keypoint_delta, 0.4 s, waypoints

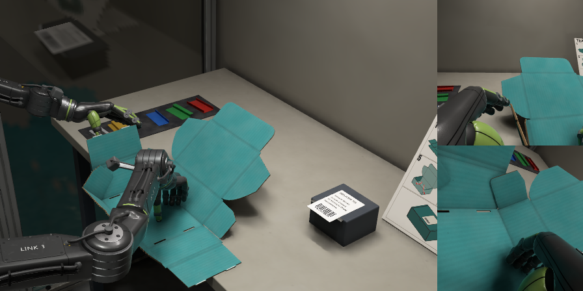R -130 942 1301, -1 100 1, 24 0 97, 53, tips 15 13 125, 21 80 125, 5 81 125, -12 81 122, -28 83 109. L -251 835 1473, 64 67 -38, -70 29 -65, 96, tips 16 10 124, 21 -105 124, 4 -106 126, -13 -107 121, -28 -104 102. Base. Camera 960, 0 50 86, 100 -1 0

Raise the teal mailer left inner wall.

R500514498502500513495501484t500507499i500500500m500496500r500500500l500500500 L488507504514497505494509516t501501500i500500500r500500500l500499500 B500500500
